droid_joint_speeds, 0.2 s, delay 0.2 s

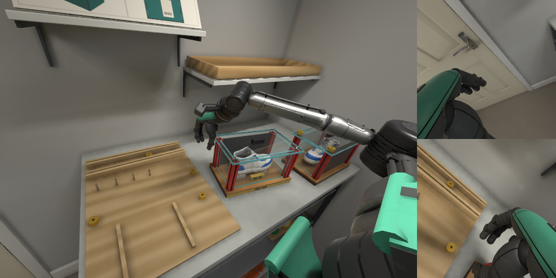R joints 119 90 -106 114 71 -63 35, 494 -404 166, 0 -1 -100, 99 -11 1, 37, tips 15 21 124, 23 73 126, 7 73 126, -10 40 66, -21 39 59. L joints 91 66 -38 116 79 -107 40, 445 286 371, 0 1 -100, -100 0 0, 96, tips 15 12 123, 21 -106 124, 4 -106 125, -13 -107 122, -28 -104 102. Torso joints 234. Base. Head -42 26. Camera 130 -61 488, 61 -60 -52, -66 -75 9

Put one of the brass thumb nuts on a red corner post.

[0.16, -0.23, -0.68, -0.22, 0.00, 0.55, -0.10, 0.61, 0.000, 0.000, 0.000, 0.000, 0.000, 0.000, 0.000, 0.000, 0.000, 0.000, 0.000, 0.000, 0.000, 0.000, 0.000, -0.02, 0.02, 0.00, 0.01, 0.00, 0.02, 0.00, 0.00, 0.000, 0.000, 0.000, 0.000, 0.000, 0.000, 0.000, 0.000, 0.000, 0.000, 0.000, 0.000, 0.000, 0.000, 0.000, 0.005, 0.000, 0.000, 0.00, 0.00, 0.00]
